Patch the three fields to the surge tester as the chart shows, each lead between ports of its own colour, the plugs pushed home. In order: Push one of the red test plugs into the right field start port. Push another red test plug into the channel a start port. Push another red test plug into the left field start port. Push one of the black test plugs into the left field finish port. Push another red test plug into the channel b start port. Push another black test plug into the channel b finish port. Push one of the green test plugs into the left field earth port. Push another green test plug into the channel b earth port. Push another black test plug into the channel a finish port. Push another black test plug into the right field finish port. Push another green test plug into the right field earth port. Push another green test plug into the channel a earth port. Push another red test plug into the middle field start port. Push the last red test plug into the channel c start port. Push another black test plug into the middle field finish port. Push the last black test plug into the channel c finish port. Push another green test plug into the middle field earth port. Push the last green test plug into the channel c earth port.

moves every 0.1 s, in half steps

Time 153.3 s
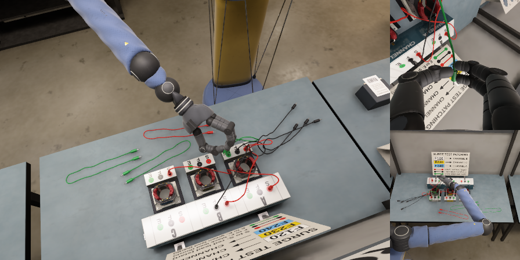C563 R515681321570545444564426520002t500485659i515507660m485513660e386620451

R465500417548550426500
R463504419548548424500
R464506425549544422500
R468512429547542418500e523556486
R469526433547538416500e529566484
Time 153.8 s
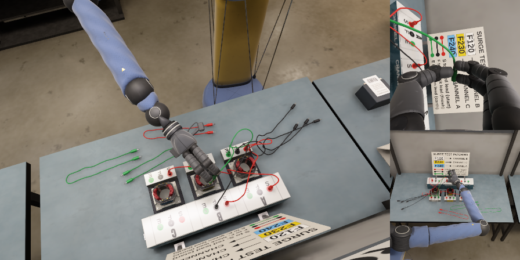C563 R504682296567524429487410457002t500485659i515507660m485513660e391632448

R473542440547534416500
R478570448549532414500
R484596456549530414500
R491610467547526420500e559612495
R498608478540524427500e560604497
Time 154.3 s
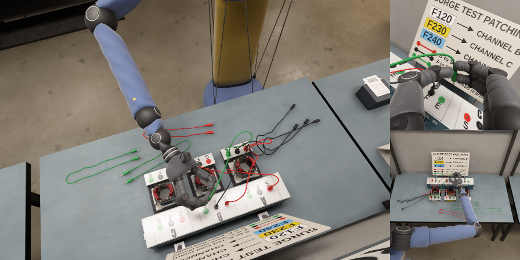C563 R497702282559510420424475441002t500485659i515507660m485513660e402656446

R503586488531518444500e552586500
R504560496519512461500e540564503
R504528500510508481500
hold
R502496502
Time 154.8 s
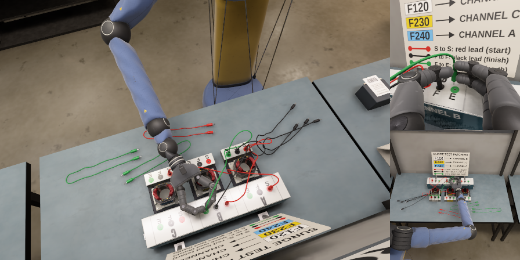C563 R497716280554506416416510447002t500485659i515507660m485513660e409669447

hold
hold
hold
R502504502492500505500
R502510504485498511500t500513492i500488493m500489495
R504512504489498507500t500515491i500487493m500488494
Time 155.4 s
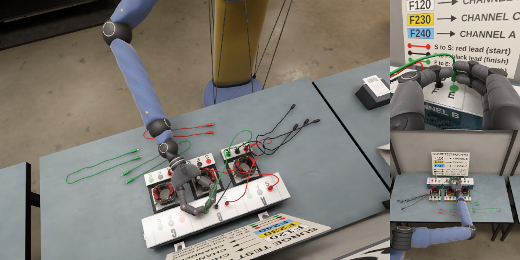C563 R497718280554504416416503446002t500485659i515507660m485513660e411671447

R502504502496500502500i500487492
R502504504i500486492
R502504504t500516490m500487493
R502506502
R502506502
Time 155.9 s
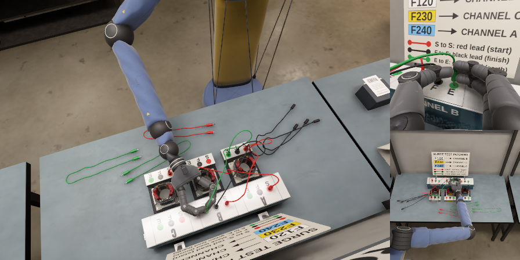C563 R497720280554503416416502446002t500485659i515507661m485512660e412672447

R502506504
R502510504
R502512504
R502516504
R502516502
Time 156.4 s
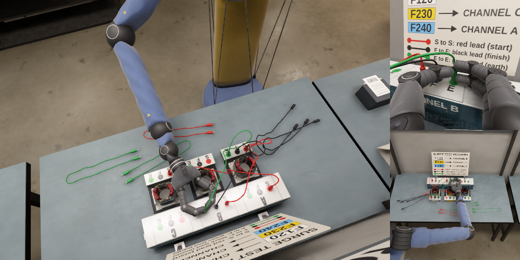C563 R497722280554503416416501446002t500485659i515507661m485512660e413674447

R502520504
R502522504
R504522502
hold
R502514502
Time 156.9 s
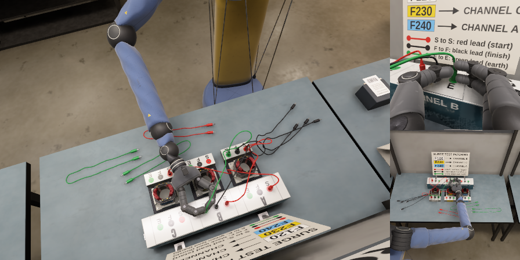C563 R497723280553503415415500447002t500485659i515507661m485512660e414674447

R502510502
R502504502
hold
hold
Rt500514491i500488492m500489494
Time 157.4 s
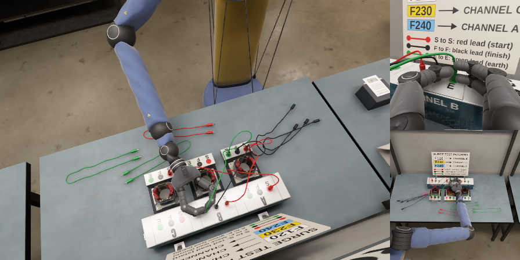C563 R497723280553504416415501447002t500485659i515507661m485512660e413674447

Rt500506496i500498496m500497497
Rt500496498i500509498m500505499
Rt500493500i500511499m500508500
Rt500492500i500513500m500509500
Ri500508501m500509502
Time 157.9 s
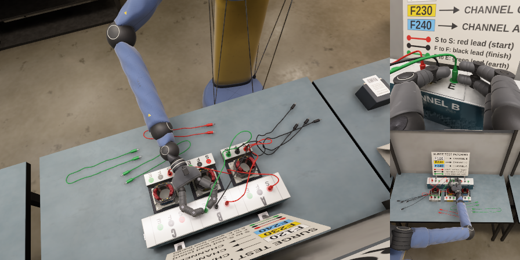C563 R498724280553504416415501447017t500479658i515519660m485517659e413674447

Rt500498500m500509501
Ri500501500m500508502
R498500506
R493494513m500506502e494496503
R484488523
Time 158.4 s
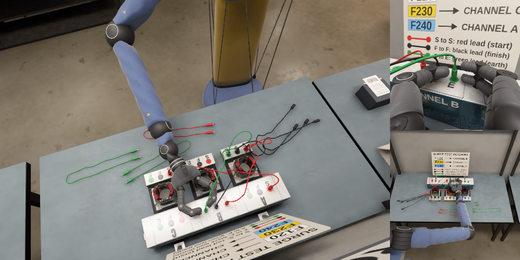C563 R496723281553504415415501447023t500478658i515521660m485525661e412673447

R477480532m500502501
R465476537m500498500
R449476536m500496499
R433480529m500495499e464474527
R424480522e466472521
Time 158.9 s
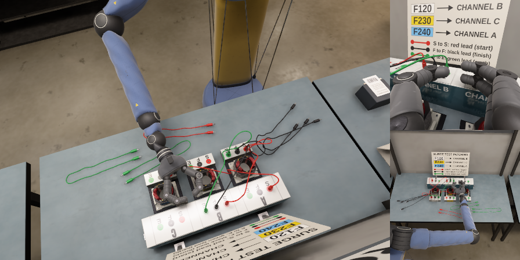C563 R482718290553503416415502447021t500478658i515521660m485522660e402667455

R437462515493496511500e467460515
R467424511483490533500e461436507
R491392511473486554500e456412500
R498382520466482571500e452396502
R502394528461478583500e455394504
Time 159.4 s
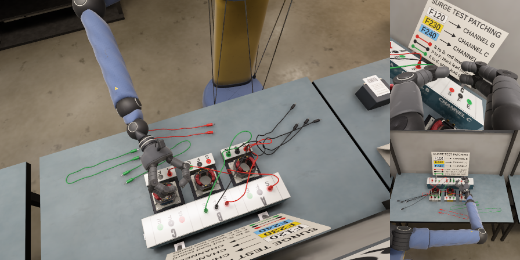C563 R475696293559510420432454443021t500478658i515521660m485521660e390647459

R511426537460472589500
R524462544462468589500
R540484551463462587500
R559496561463456583500
R577502569463450579500e497458488
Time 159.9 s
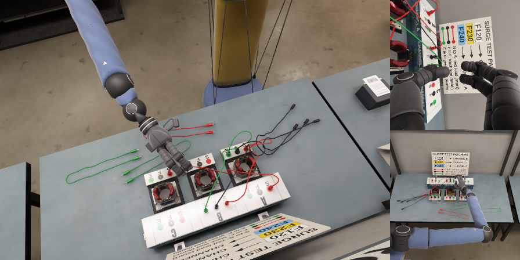C563 R485690307566534433508408461021t500478658i515521660m485520660e383628461

R592508574464444573500e506470476
R602510577462442567500e513480469
R608514575465440557500e519484459
R612516574468440552500
R614516572468440548500
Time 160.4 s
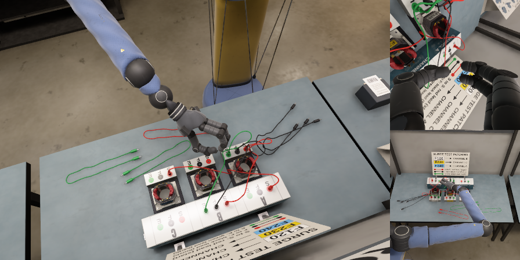C563 R513694327571554455565425514021t500478658i515521660m485520660e386622453

R615516570468440542500
R615514568471438538500e546492430
R617514568471438538500e555486420
R617512564469436536500
R619516564469434534500
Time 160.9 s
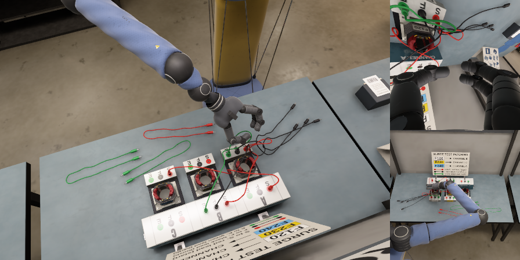C563 R544699345570568478560461570021t500478658i515521660m485520660e398620434

R617518564469432534500
R615522562469430534500e594478403
R613528560469428532500e611474399
R610538555471428532500e625490402
R602548551473430532500e632510411
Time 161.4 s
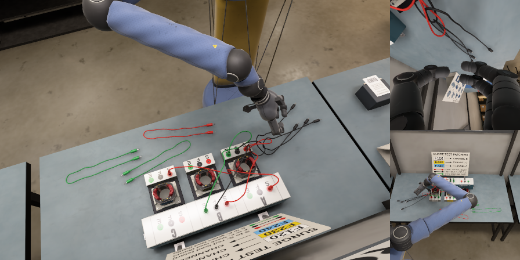C563 R574709361555584498506498600021t500478658i515521660m485520660e425616409

R592558548477434532500e635520421
R585566545479436532500e645512426
R577570538481436531500
R569572534483438531500
R560576529483438531500
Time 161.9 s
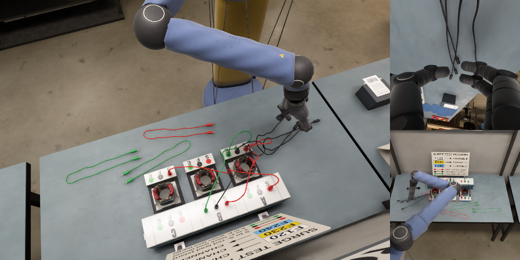C563 R592726371531595508452509587021t500478658i515521660m485520660e464618390

R550582524485438531500
R539578519490444529500
R521562512492458521500
R508538505495474514500
R500514502
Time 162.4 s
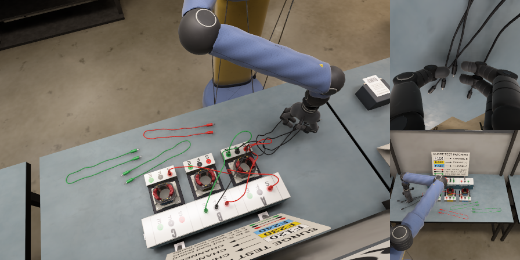C563 R600745375505600508417500556021t500478658i515521660m485520660e495618384

hold
R502498504
hold
R504498502500500502500
R502500502t500503500i500497500m500498500
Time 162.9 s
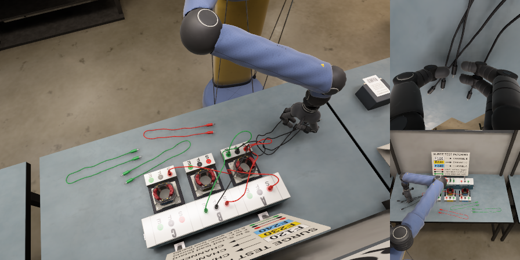C563 R600745375505600507417500556021t500478658i515521660m485520660e497618384

R504510504496500500500t500501500i500499500e504502500
R505522506494500500500t500501500i500498500m500498500
R504524504t500501499m500498499
R502520502t500501500m500499500
R502514502t500502499i500498499m500498499
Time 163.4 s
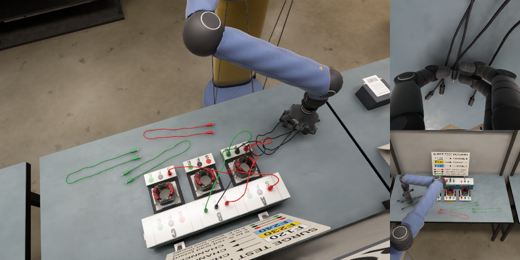C563 R600751375505600505417501556016t500480658i515519660m485518660e498620384

R502510502t500504498i500496498m500496498
Rt500500501i500499500m500501500
R500500502i500501501
Rt500501502i500499502m500498502
Rt500504501i500496501m500496501
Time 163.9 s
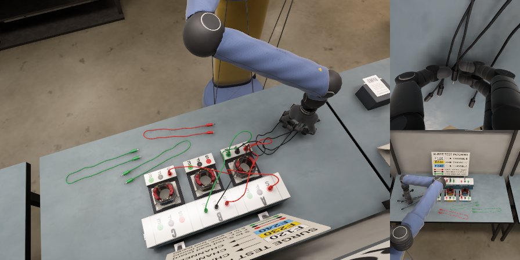C563 R601752375505600505417502556013t500482658i515517660m485516660e498621384

Ri500495500
Rt500499501i500495500m500495500
R500502504t500498500i500495500m500495500
Ri500495500m500500499
Ri500494500m500501500
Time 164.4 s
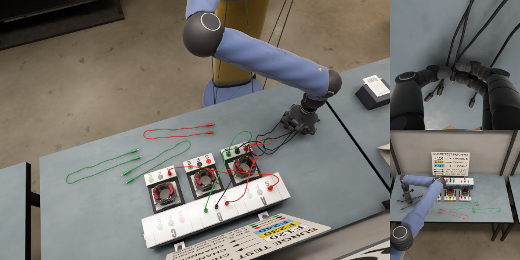C563 R600752375505600505417502556007t500482658i515510661m485512660e498621384

Rt500500501i500494500
Rt500502500i500499499m500498500
Rt500504499i500498498m500496499
hold
R500494502
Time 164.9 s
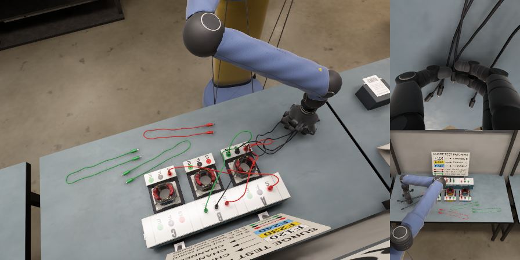C563 R601752375505600505417502556005t500483658i515508660m485512660e498621384

R500488504m500497499
R502476502
R502466502t500503499m500497499
R502460502t500504498i500497498m500496498
R502460502t500505498i500496498
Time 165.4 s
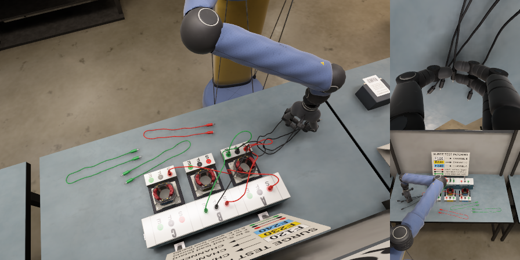C563 R600745375505600505417502556004t500483658i515508660m485511660e497618384

R502472502m500495498
Rt500506498
R502498504i500495497m500494497
Rt500507497
hold
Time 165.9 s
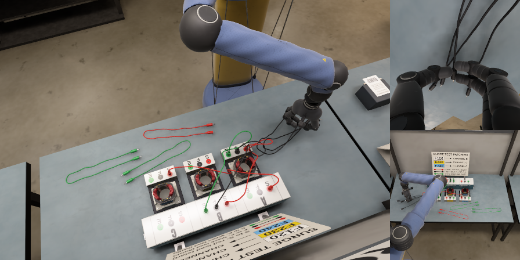C563 R600742376505600505417501556003t500484659i515508660m485511661e497616384

Rt500508496i500494497m500492496
hold
hold
R500474500501522490500t500509495i500493496m500491495
R496450498504546480500i500492496
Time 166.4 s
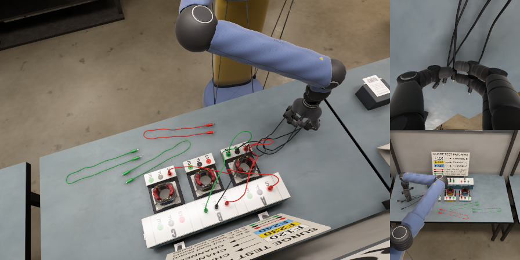C563 R600739375510599505424505565003t500484659i515507660m485511661e493616384

R487430493508566471500t500510494m500490495
R483422487513582465500e359522531
R476416476519590461500
R474418470523592460500
R469420461528592458500
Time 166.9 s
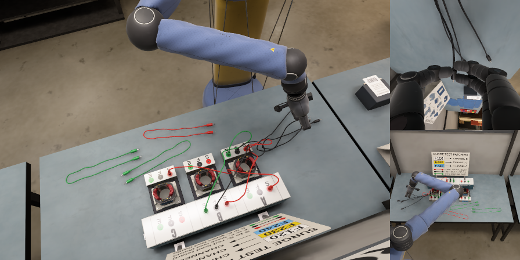C563 R596720370540592499486507599003t500484659i515507660m485511661e458622393

R465420457532590456500
R460422450536586455500e380538570
R456424446540586455500e392536571
R453428440544584454500e399538574
R449436436546582450500e411542575
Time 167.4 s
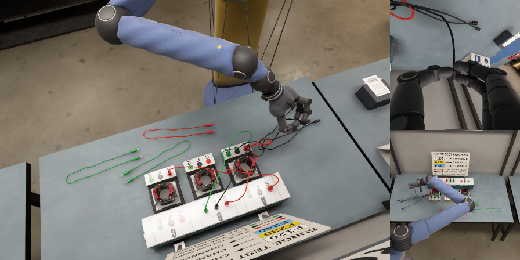C563 R584698353568571482561459568003t500484659i515507660m485511661e428631410

R446444429548578448500e422544574
R444452425549576446500e434546571
R442462421551574444500e444550568
R441470419555572442500e455548560
R437476414555568438500
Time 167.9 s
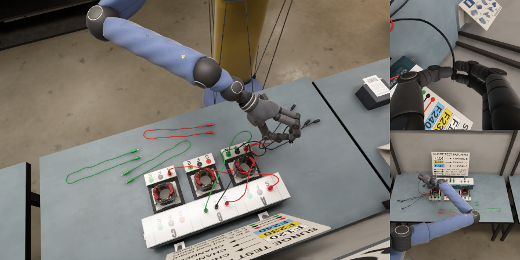C563 R568687332578549460549414491003t500484659i515507660m485511661e412642427

R437478412555566436500
R439484415556562432500
R443490417554558430500
R448506421556554428500e507568535
R456524428556550424500e517576532
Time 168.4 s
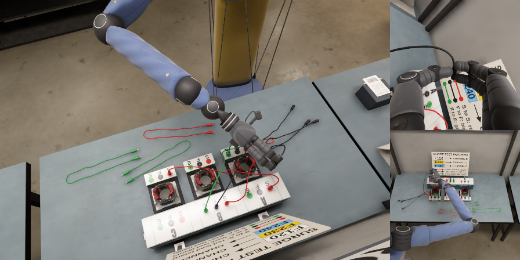C563 R552685308574528439475428436003t500484659i515507660m485511661e410657437

R465562439556546426500e531592533
R476600452556542430500e546604532
R487616465549536438500e553604533
R496614478543530447500e556596531
R501592490531522462500e546574526
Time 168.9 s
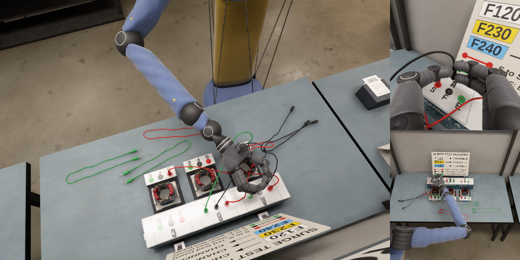C563 R547712297566520428428490431003t500484659i515507660m485511661e421680445

R502564496520516476500e535552517
R502530498509510487500
hold
hold
R504502504500500500500
